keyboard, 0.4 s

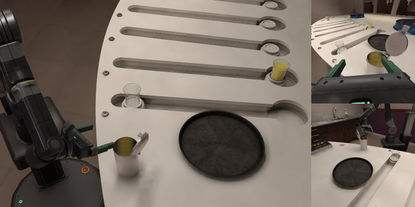R -191 916 759, 67 39 63, 69 -4 -72, 110. Camera 1114, 0 70 71, 100 0 0

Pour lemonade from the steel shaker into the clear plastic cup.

> d3 f50 s30 e15 j3
